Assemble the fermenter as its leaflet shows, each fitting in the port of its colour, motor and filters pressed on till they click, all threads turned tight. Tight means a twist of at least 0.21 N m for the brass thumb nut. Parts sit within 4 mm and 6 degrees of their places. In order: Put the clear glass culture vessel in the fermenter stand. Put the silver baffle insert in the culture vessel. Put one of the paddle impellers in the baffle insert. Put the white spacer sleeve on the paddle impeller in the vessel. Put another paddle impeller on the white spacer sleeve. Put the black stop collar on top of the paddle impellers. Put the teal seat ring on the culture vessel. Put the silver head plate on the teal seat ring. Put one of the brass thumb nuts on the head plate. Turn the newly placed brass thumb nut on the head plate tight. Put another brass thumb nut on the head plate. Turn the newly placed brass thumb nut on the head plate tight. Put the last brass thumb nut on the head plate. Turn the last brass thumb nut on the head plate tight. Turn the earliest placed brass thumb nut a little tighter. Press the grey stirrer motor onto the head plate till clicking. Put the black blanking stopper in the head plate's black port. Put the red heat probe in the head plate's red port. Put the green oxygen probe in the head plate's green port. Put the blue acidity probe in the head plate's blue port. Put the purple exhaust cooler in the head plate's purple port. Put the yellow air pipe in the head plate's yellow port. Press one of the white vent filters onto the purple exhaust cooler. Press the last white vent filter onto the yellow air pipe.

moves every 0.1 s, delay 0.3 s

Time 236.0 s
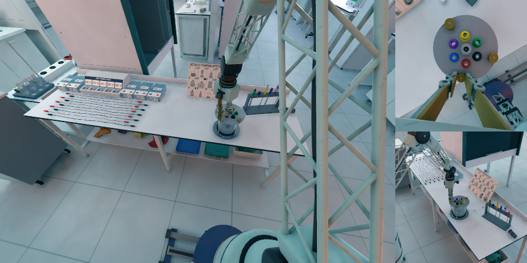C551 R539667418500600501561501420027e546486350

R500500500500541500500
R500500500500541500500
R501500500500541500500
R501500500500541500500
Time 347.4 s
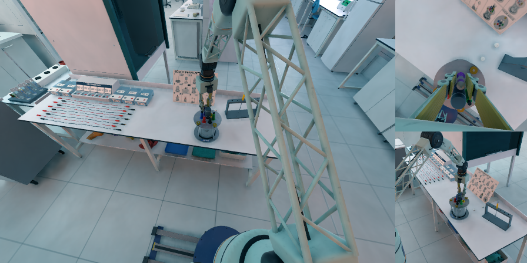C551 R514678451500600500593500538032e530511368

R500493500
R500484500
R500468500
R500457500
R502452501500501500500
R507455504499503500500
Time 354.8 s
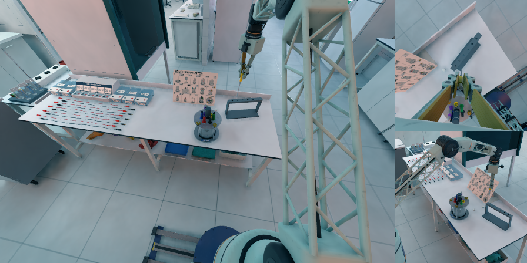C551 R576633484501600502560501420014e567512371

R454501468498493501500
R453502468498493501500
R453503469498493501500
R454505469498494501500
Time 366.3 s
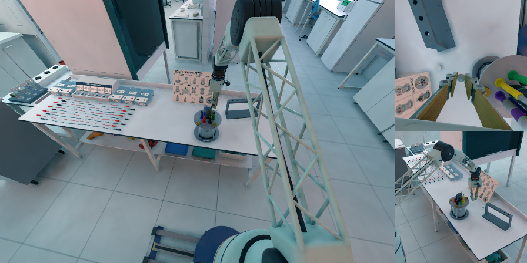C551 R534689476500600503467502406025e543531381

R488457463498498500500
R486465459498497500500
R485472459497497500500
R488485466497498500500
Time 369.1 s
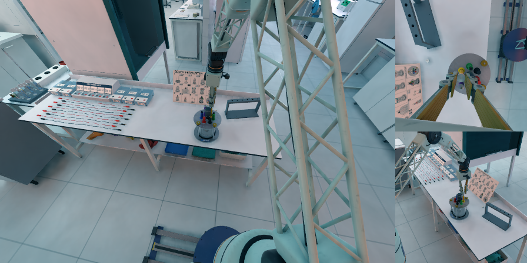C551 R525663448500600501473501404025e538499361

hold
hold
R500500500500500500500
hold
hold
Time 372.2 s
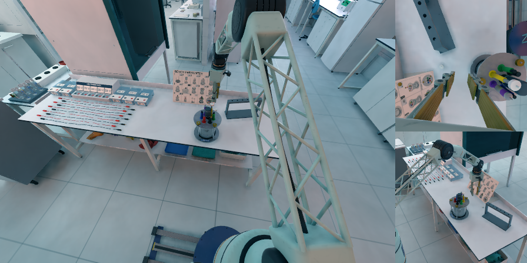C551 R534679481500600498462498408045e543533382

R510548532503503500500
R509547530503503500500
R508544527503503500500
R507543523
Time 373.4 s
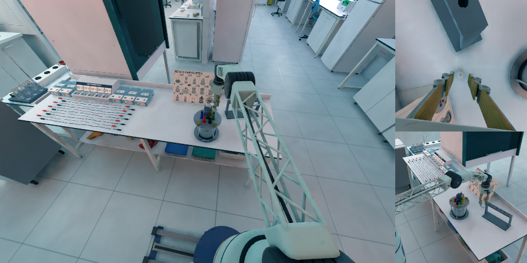C551 R542722507500600499454499411048e548596397

hold
hold
hold
R500503500
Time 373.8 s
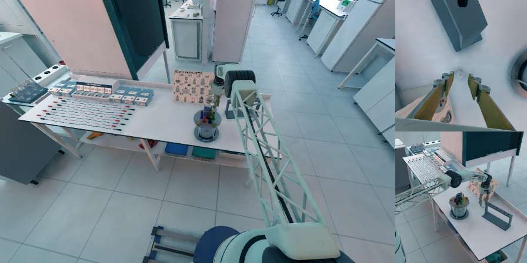C551 R542722507500600500454500411048e548595397

R501507501500501499500
R501513501
R501516501
R501515500
R500511500
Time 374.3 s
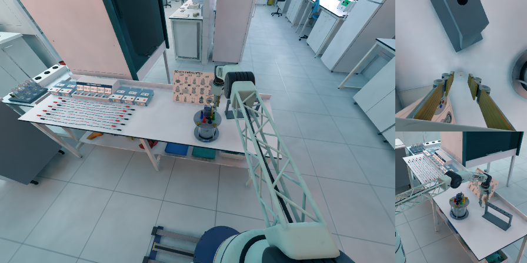C551 R542723507501600500453500412048e548597397

hold
R500502500
hold
hold
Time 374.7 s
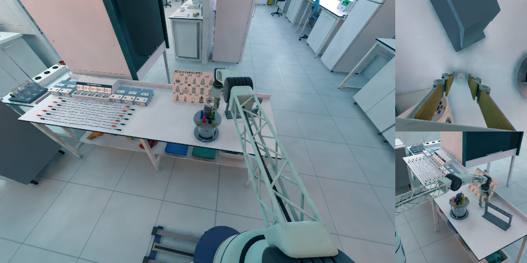C551 R542729507501600500453500412048e548603397

R500500500500500500462
hold
hold
hold
hold
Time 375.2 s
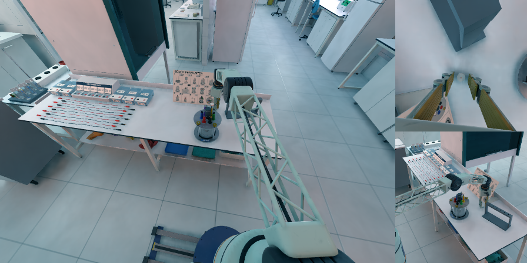C551 R542729507501600500453500412047e548603397

hold
hold
hold
R500493500
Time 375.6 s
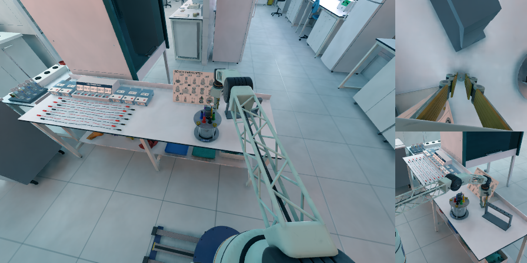C551 R542729507501600500453500412025e548603397

R500484500
R500469500
R499457499
R497451493
R494449486499499500500
R490452480
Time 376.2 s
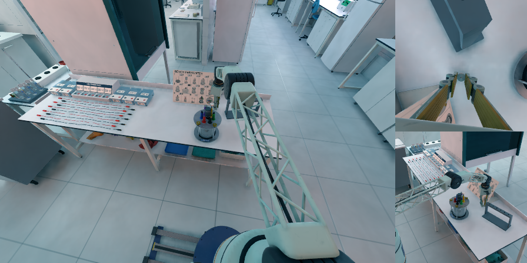C551 R542723507501600501453501412025e548596397

R488454475498499500500
R486455471498499500500
R485455468
R483455466497499500500
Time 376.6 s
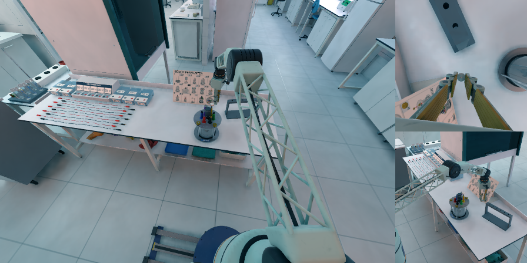C551 R540703502501600502454502411025e546569394

R482457465
R482458464497499500500
R482458463497499500500
R481459463497498500500
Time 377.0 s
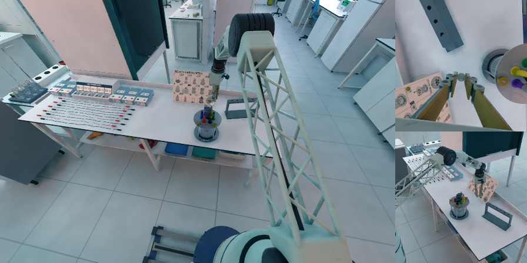C551 R534684490501600503455503411025e543540385

R481461462
R481462461496499500500
R480463460497499500500
R479470461497498500500
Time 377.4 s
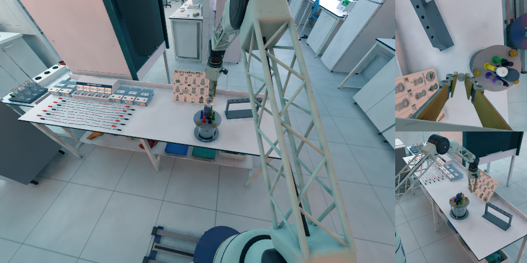C551 R526667474501600503457503410025e538517374

R481480462
R485497471
R491515482
R496524493
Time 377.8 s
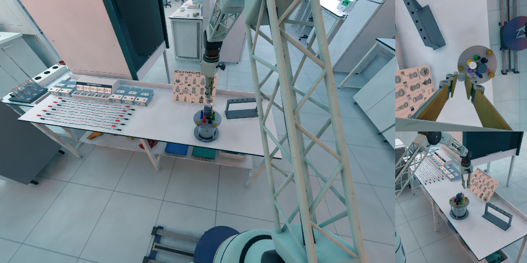C551 R518652458501600503459503409025e534499361

R499523499498499501500
R499513500
R500505500
hold
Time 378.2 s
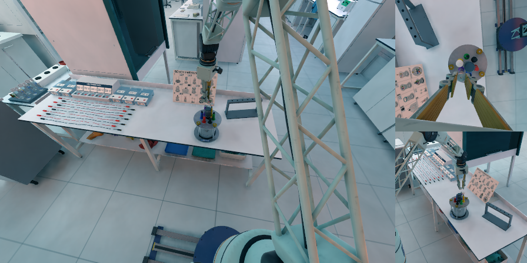C551 R514655448501600501459501409025e532497358

hold
hold
R499502500
R499504501500501499500
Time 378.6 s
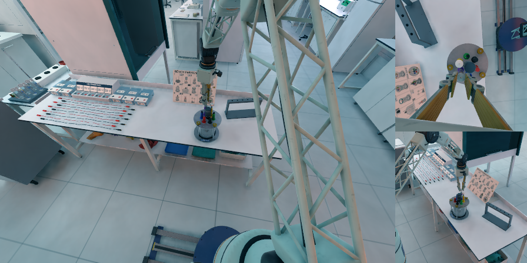C551 R514659449500600500460500408025e532499360

R500506501
R500505500
R500505500
R500504500
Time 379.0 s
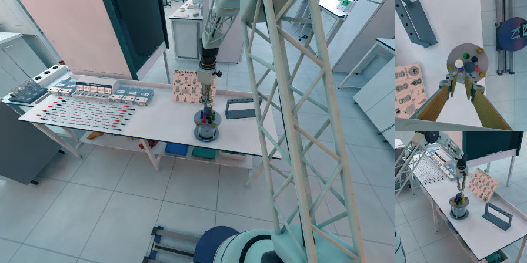C551 R514659449501600500460500408025e531499360

R500505500
R500505500
R500505500
R500507500
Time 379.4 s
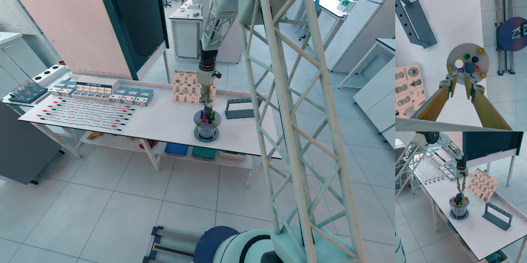C551 R514662449501600500459500409025e531500361

R500509500
R500511500
hold
hold
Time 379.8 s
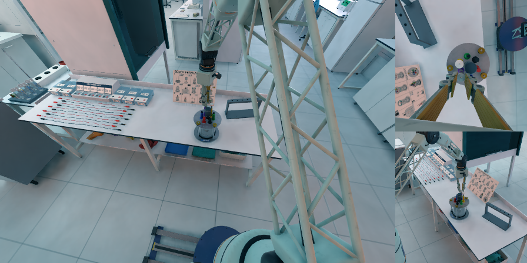C551 R514662449501600500459501409025e531501361

R500501501
hold
hold
hold
R500500500
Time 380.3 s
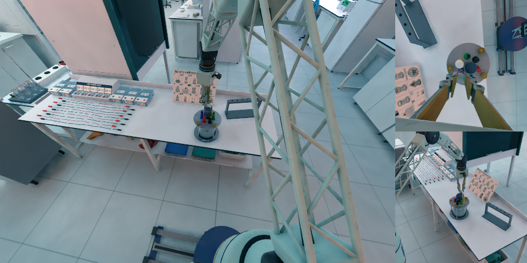C551 R514662449501600500459501409025e531501361

hold
hold
hold
R500500500500500500513
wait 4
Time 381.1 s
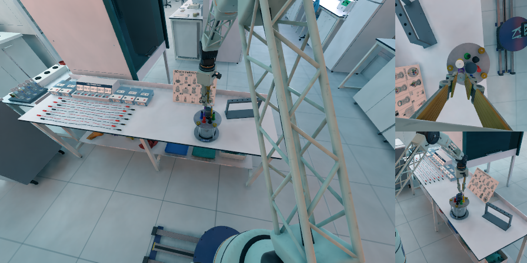C551 R514662449501600500459500409025e531501361

hold
R500501500500500500504
R500499499500500500516
R500488499
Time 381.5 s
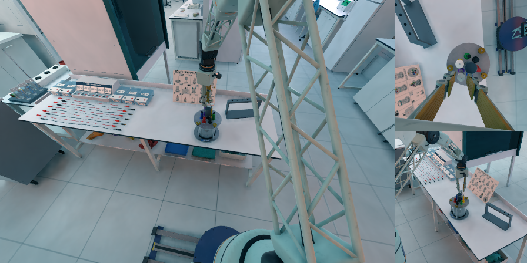C551 R514662449501600500459500409038e531501361

R500475499500500500515
R500468499
R500471500500500500507
R499478501
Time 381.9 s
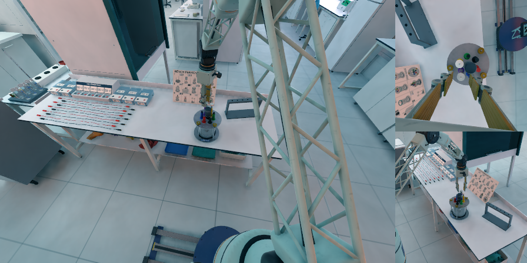C551 R514659449501600500459501409057e531500360

R500486500
R500494500
hold
hold
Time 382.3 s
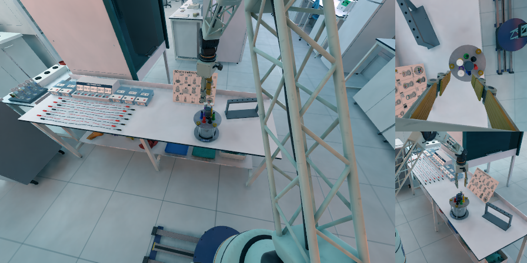C551 R514648449501600501459501409070e532494356

hold
hold
hold
hold
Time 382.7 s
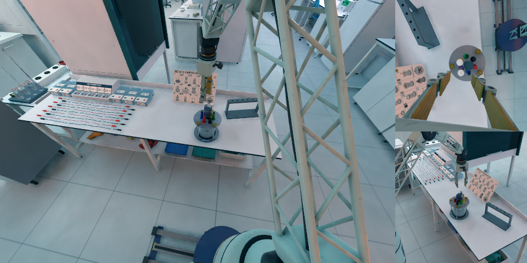C551 R514647449501600501459501409070e532493355

hold
hold
hold
hold
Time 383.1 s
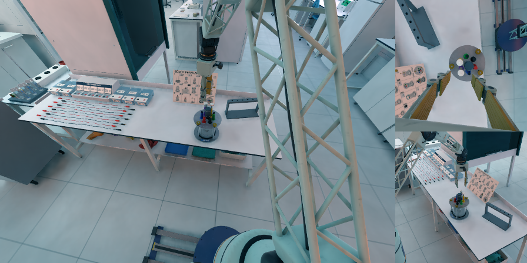C551 R514647449501600500459501409070e532493355

hold
hold
hold
hold
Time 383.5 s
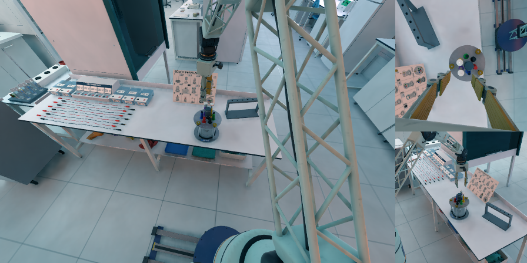C551 R514647449501600500459501409070e532493355

done
